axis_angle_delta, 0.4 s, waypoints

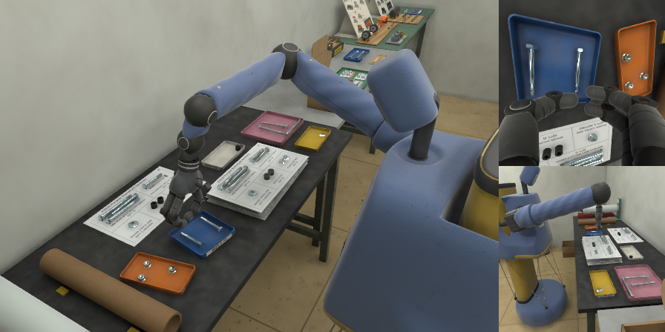R 614 240 64, -1 26 -97, -4 97 26, 10, tips 0 -17 159, 15 15 160, -15 15 160. Base. Camera -156 815 881, 55 -63 -55, -77 -64 -2

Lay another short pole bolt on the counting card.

position: -3.8 0.0 -4.1; rotation: 0.47 0.36 -0.81 1.0; gripper: 1.0; thumb: 0.0 0.0 0.0; index: 0.0 0.0 0.0; middle: 0.0 0.0 0.0
base: 0.0 0.0 0.0
